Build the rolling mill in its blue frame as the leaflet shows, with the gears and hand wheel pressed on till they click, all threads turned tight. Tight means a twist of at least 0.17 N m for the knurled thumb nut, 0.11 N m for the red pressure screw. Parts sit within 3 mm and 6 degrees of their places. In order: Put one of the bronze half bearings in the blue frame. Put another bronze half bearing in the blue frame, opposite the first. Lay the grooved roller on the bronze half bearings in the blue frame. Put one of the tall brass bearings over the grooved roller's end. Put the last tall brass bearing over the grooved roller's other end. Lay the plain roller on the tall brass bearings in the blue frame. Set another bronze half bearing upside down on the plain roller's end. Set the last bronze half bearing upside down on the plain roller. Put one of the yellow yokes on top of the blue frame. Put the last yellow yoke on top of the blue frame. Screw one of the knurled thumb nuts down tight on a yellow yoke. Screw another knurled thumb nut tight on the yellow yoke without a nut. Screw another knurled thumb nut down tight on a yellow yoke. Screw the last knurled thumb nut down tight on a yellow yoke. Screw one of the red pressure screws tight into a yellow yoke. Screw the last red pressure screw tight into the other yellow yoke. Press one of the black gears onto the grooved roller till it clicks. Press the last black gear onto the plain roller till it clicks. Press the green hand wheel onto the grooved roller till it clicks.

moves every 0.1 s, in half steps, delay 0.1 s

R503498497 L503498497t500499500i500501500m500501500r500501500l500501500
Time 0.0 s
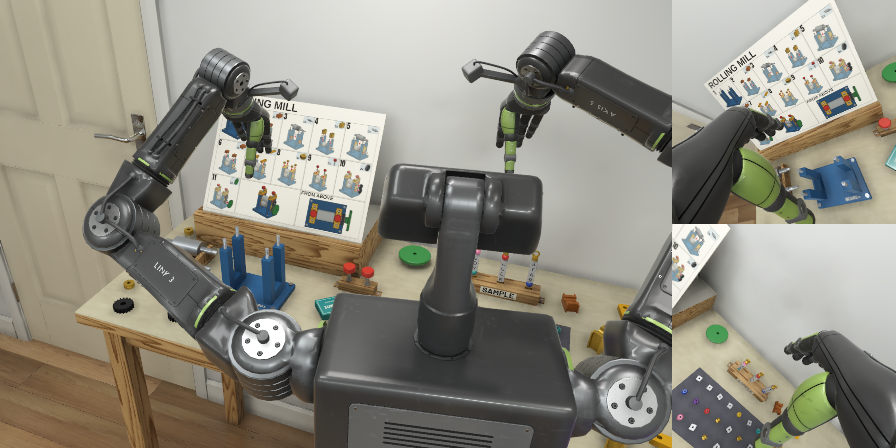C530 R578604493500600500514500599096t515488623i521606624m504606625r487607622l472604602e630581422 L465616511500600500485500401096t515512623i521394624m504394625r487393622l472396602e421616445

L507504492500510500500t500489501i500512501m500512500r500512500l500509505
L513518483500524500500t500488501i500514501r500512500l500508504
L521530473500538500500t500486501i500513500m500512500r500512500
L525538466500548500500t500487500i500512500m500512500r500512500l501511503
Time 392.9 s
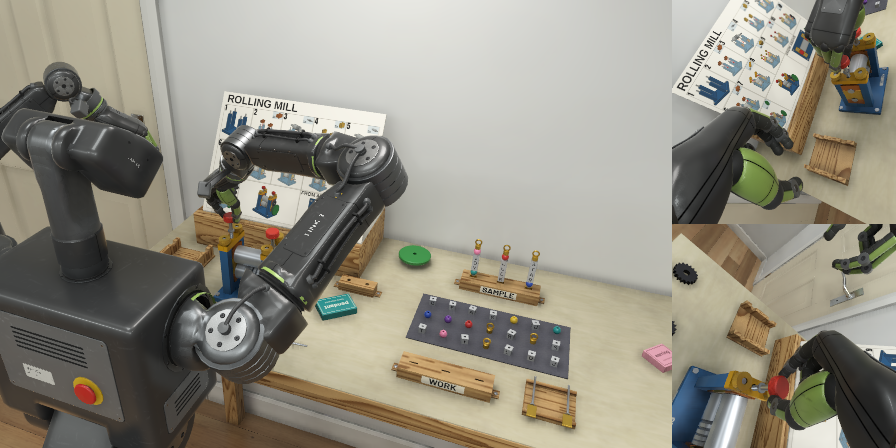C530 R446655523520596522418504557012t516529624i515566625m506545563r490543556l478542551e516595454 L394635542500600500409500458035t515478624i524429625m506428625r490460566l479461559e317628502

R501506496
R503506497
R503506497
R501504496
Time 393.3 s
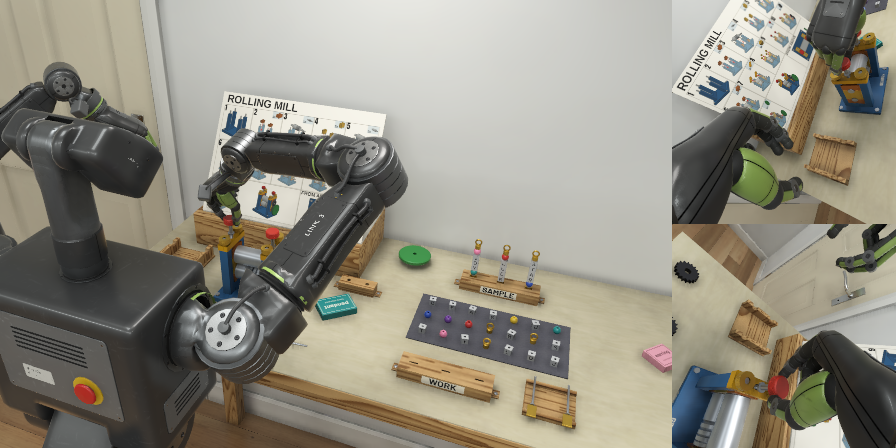C530 R446657523520596522418504557012t516529624i515566625m506545563r490543556l478542551e517596455 L394635542500600500409500458035t515478624i524429625m506428625r490460566l479461559e317628502

R501504496
R501504496
hold
Rt500519495
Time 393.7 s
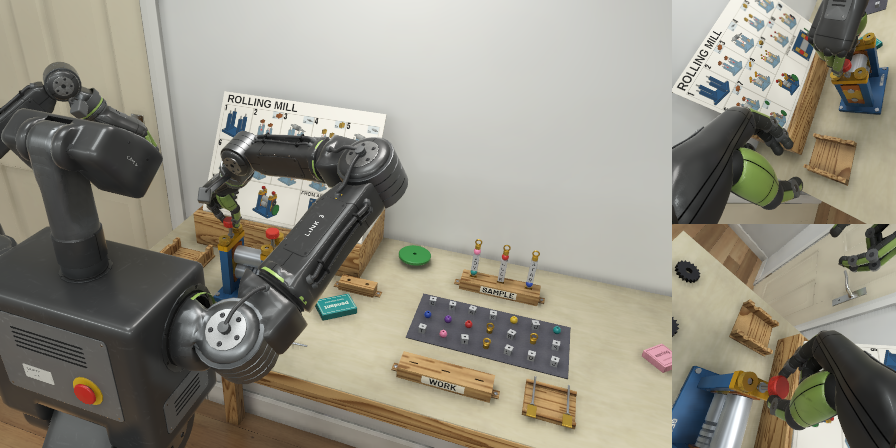C530 R446657523520596522418504557012t516529624i515565625m506545563r490543556l478542551e517596455 L394635542500600500409500458035t515478624i524429625m506428625r490460566l479461559e317628502

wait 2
R502494499t500511497i502489497
R502488499t500501500i500499500
R502484499t500498500i500502500
R502482499t500496500i500503500
R501484496t500494500i500505500m500499502r500499502l500499501
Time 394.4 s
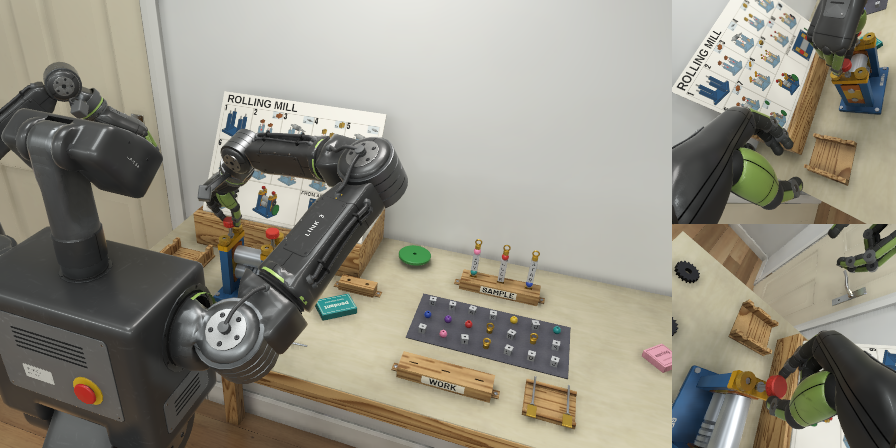C530 R446656523520596521418504557014t516527625i515567625m506545563r490543556l478542551e517596455 L394635542500600500409500458035t515478624i524429625m506428625r490460566l479461559e317628502

R501486496t499494500i500505500m500499506r500498504l500499503
R501488498i500503500r500497505
R501490498m500500506r500499506l501499505
R501490496m500500506e497492497
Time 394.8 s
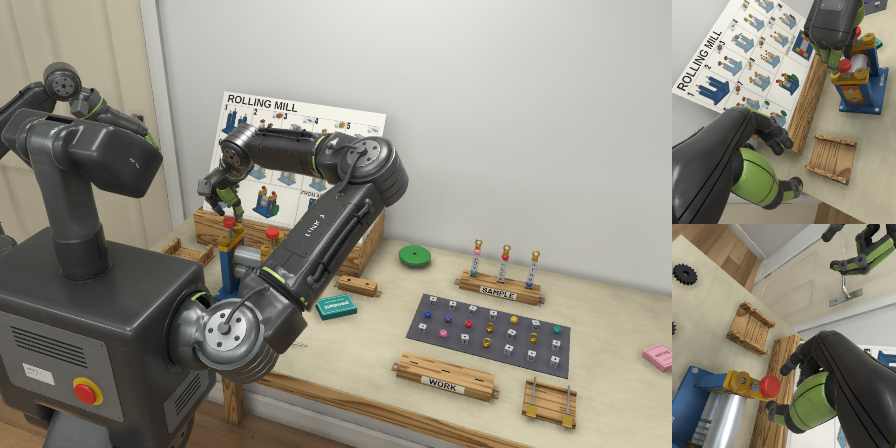C530 R446653523520596522418504557022t515521625i515573625m506544568r490541560l478540553e517595454 L394635542500600500409500458035t515478624i524429625m506428625r490460566l479461559e317628502

R501488496r500500504l500500503
Rl500500502
Rm500500501r500500502l500500502
Rr500500501
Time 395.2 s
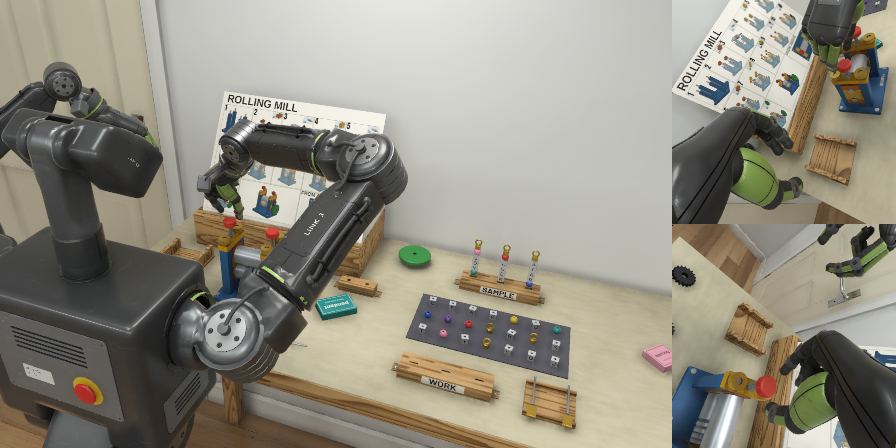C530 R446652523520596522418504557023t515521625i515573625m506544573r490540565l478540558e516594453 L394635542500600500409500458035t515478624i524429625m506428625r490460566l479461559e317628502

hold
Rl501499501
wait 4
Rt500499500i500502501m500500501
Rt500492501i501510502m499501512
Rt500481501i504521501m498512533
Rt500473499i504523499m498541546
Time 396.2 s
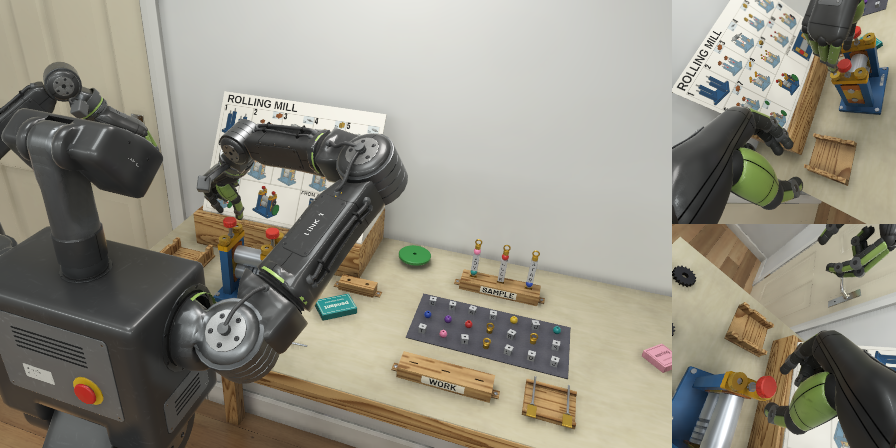C530 R446652523520596522418504557027t515519625i516577626m506543577r490540566l479539560e516594454 L394635542500600500409500458035t515478624i524429625m506428625r490460566l479461559e317628502

Rt500476497i506522497m500554537
Ri505513498m502546517
Rm502527503
Rm501512499
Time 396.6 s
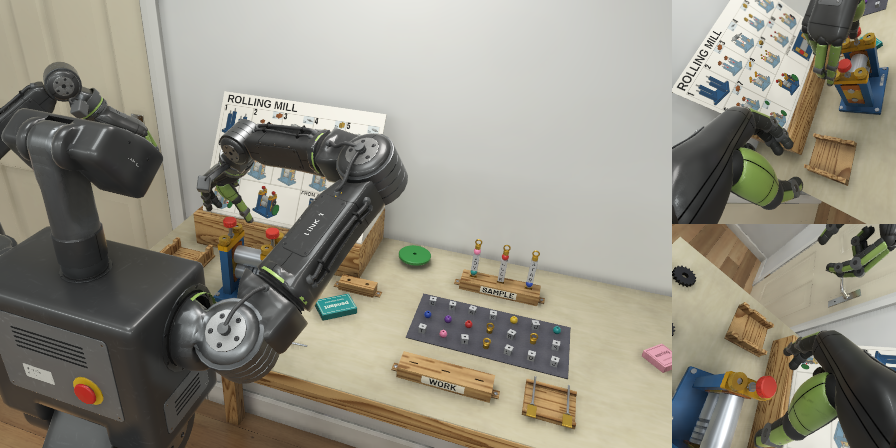C530 R446652523520596522418504557095t515490623i522605625m505595626r490540566l479539560e516594454 L394635542500600500409500458035t515478624i524429625m506428625r490460566l479461559e317628502

Rt500499500
Rt500508502i500496501m500497500
Rt500518502i500488501m500488500
hold
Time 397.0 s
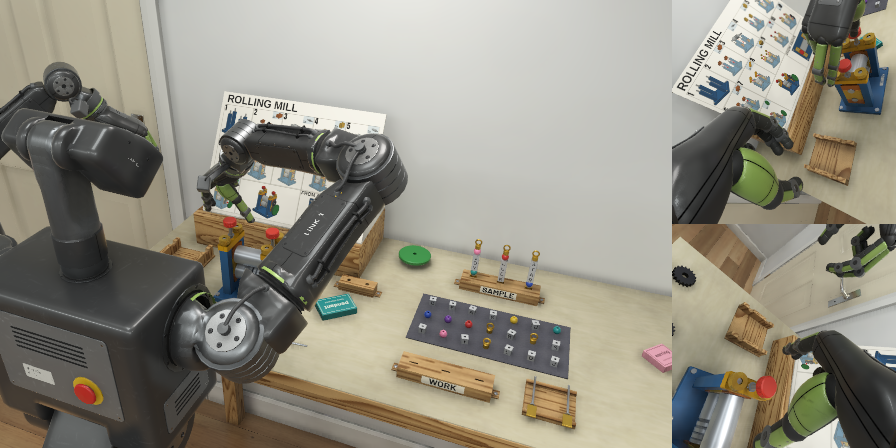C530 R446652523520596522418504557096t515490623i523602625m506606625r490540566l479539560e516594454 L394635542500600500409500458035t515478624i524429625m506428625r490460566l479461559e317628502

Rt500511500m500489500
Rt500510500i501493499m500488500
Rt500513500i500491500m500488500
Rt500512500i500490500m500488500
